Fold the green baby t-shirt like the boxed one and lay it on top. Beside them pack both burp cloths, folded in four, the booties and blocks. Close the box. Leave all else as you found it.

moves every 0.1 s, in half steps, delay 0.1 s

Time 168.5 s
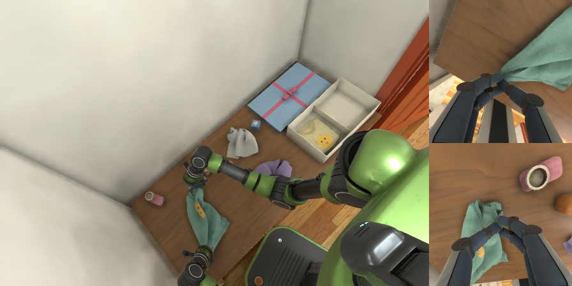C563 R437791335500600500580500559000t500491645i512504647m488503646e529748311 L448797257500600500531500595000t500503645i512495646m488499646e515753195

R503510500t500479501i500523500m500523501
R503502500499500502500t500481502i500522501m500520501 L502496501
R508484503t500491500i500512500m500510500 L500482510
R514466511498498503500t500498500 L499462522500496500500
R527456520495498506500i500501500m500501500 L498438539500494500500
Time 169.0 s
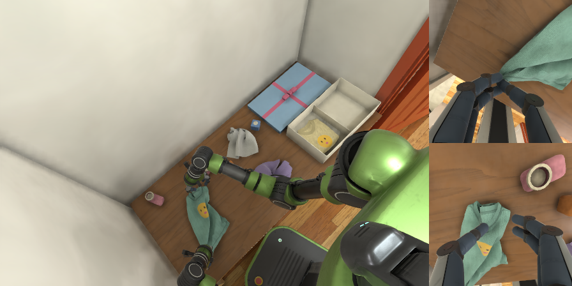C563 R438791336500600499580501559040t500470645i512528646m488528646e529748311 L448796258500600500531500595000t500503645i512495646m488499646e514754195

R542460527492498511500 L496420552500492500500
R565474526487500518500 L497412560500492500500
R587488520484502521500 L495408564500492500500
R604500511482504524500 L497412565500492500500
R610504503482504524500 L495412564500492500500
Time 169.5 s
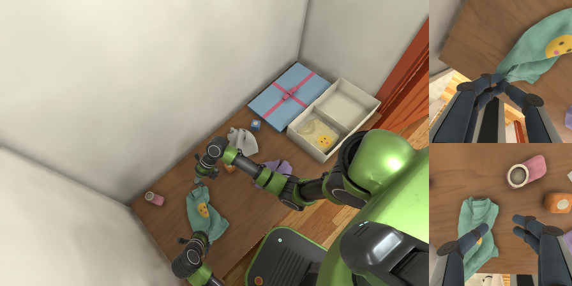C563 R449785340489599491579514559041t500471645i512528646m488529646e538751310 L447779270500600500525500597000t500502645i512495646m488499646e505755200

R610508497481504526500 L494414565500492500500
R604510495481504526500 L492412564500492500500
R594516491480504527500 L491410566500492500500
R584520491478504529500 L489410564501492498500
R574524491480504530500 L489414562501492498500
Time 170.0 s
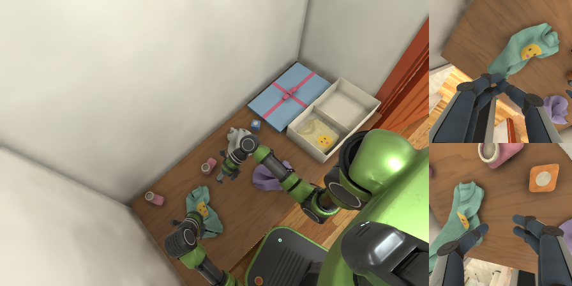C563 R471787340469592478576538553040t500471645i512528647m488529646e558755299 L445760284500600499519501598000t500502645i512495646m488499646e491754214

R564526491482504527500 L489422554500492500500
R550524490484502521500 L490436543502492501500
R536520489488502516500 L494450531
R520512493 L497470518
hold
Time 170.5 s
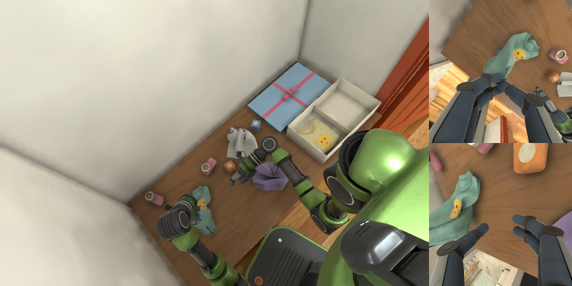C563 R482792338453582468569557545040t500471645i512528647m488529646e565755290 L443746295500600500514500599000t500502645i512495646m488499646e481749228

hold
hold
hold
hold
R501496498 L501496498
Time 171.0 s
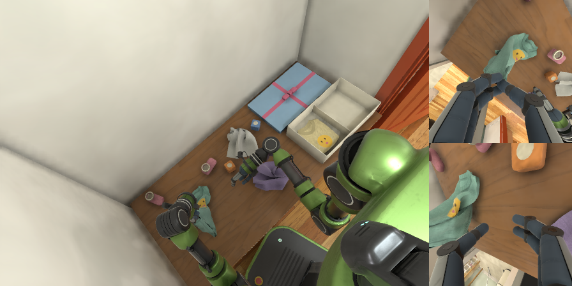C563 R483792337452582468568557545040t500471645i512528647m488529646e566755289 L443745295500600500514500599000t500502645i512495646m488499646e480749229

R501490498e500492500 L501490498e499490502
R501476498e500478500 L501476498e499478502
R501462498e500462500 L501462498e499462502
R501448498e500452500 L502446497e498450503
R502436497e500448500 L502436497e494444508
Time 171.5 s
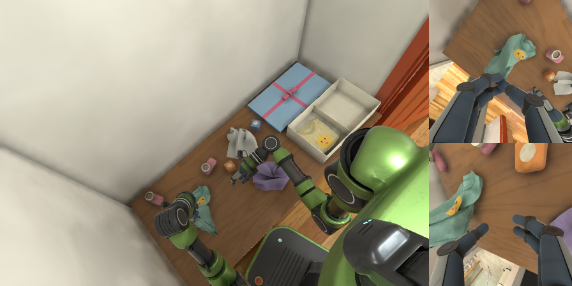C563 R483788338452582468568557545040t500471645i512528647m488529646e566752289 L443741295500600500514500599000t500502645i512495646m488499646e479746230

R501436498e500448500 L502436497e495444506
R501442498e499448502 L501442498e496446505
R501446498e499448502 L501448498e499446502
R501446498e499448502 L501448498e499446502
R501446498e500448500 L501446498e499446502
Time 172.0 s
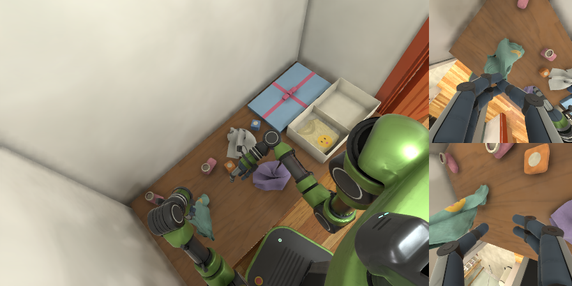C563 R483774337452582468568557545040t500471645i512528647m488529646e566738289 L443727295500600500514500599000t500502645i512495646m488499646e479732230

R501446498e499448502 L502446497e499446502
R500448497e499448502 L502446497e499448502
R500448497e499448502 L502448497e500448500
R501448498e499448502 L500448497e499448502
R501448498e499448502 L500450497e500448500
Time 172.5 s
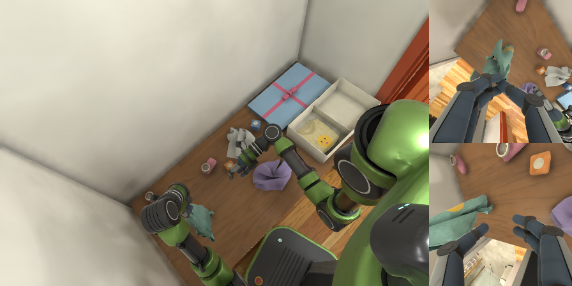C563 R483764337452582468568557545040t500471645i512528647m488529646e566729289 L443717295500600500514500599000t500502645i512495646m488499646e479723230

R501448498e500448500 L501448498e499448502
R501448498e500448500 L501450498e500448500
R501456498e500448500 L501454498e502450497
R501468498e499454502 L502468497e505458494
L502482497
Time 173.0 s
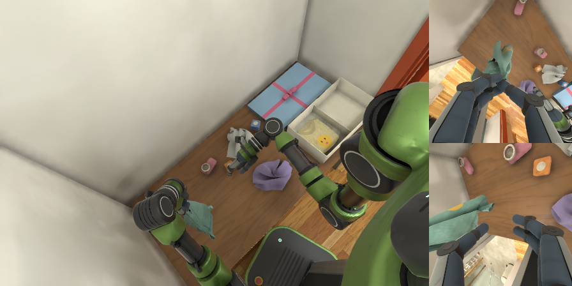C563 R483754337452582468568557545040t500471645i512528647m488529646e566718289 L443706295500600500514500599000t500502645i512495646m488499646e479712230

hold
hold
R501496498
hold
hold
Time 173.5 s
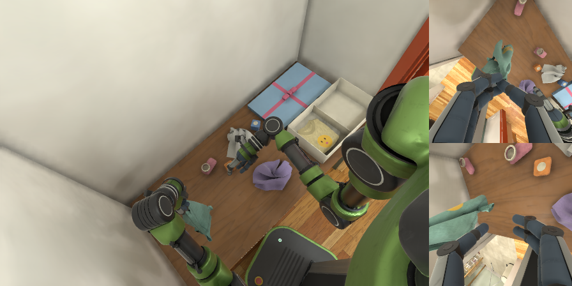C563 R483753337452582468568557545040t500471645i512528647m488529646e566715289 L443705295500600500514500599000t500502645i512495646m488499646e480709229

hold
hold
hold
hold
hold
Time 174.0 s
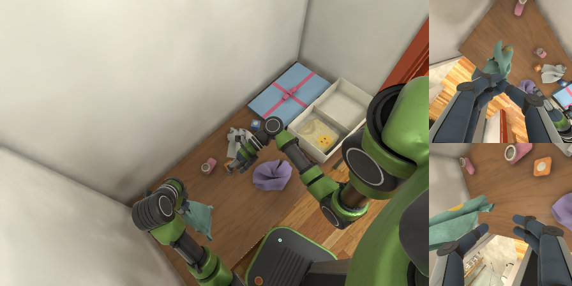C563 R483752337452582468568557545040t500471645i512528647m488529646e566715289 L443705295500600500514500599000t500502645i512495646m488499646e480709229

hold
hold
hold
hold
hold
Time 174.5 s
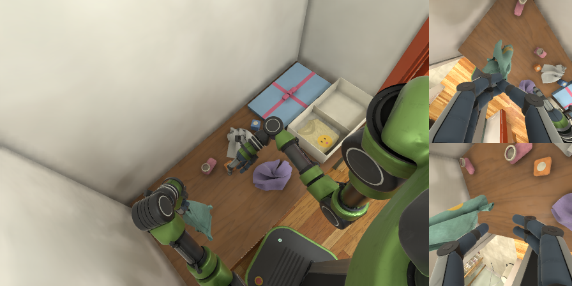C563 R483752337452582468568557545040t500471645i512528647m488529646e566715289 L443705295500600500514500599000t500502645i512495646m488499646e480709229

hold
hold
hold
hold
hold
hold
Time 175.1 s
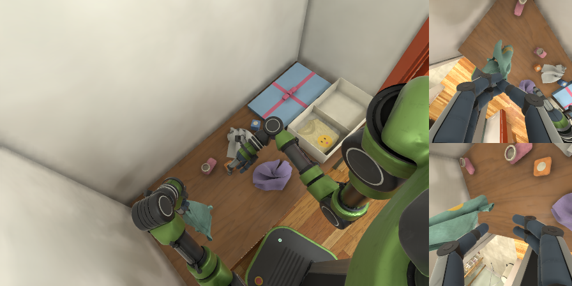C563 R483752337452582468568557545040t500471645i512528647m488529646e566715289 L443705295500600500514500599000t500502645i512495646m488499646e480709229

hold
R501498496t500499500i500501500m500501500 L500498500
R499496484507502500500t500492500i500507500m500507500 L498498506500496500500
R498494469514504498500 L492498514500490500500
R496492449524506498500 L488498526500486500500
R492488437531506496500t500498500 L482498534500482500500
R488488429535508496500 L481500538499478502500
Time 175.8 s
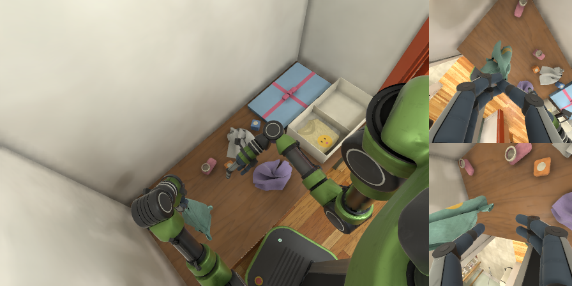C563 R482752334453584474570554547053t500464645i512534646m488534646e569714284 L441705298501600500510500600000t500502645i512495646m488499646e479708231

R484486428538508496500 L482498541500478503500
R479488432538508496500 L483498542502478501500
R474488435540506497500 L483498542502480501500
R468488439538504499500 L483498540500482500500
R466488439538500499500 L484500538500484500500
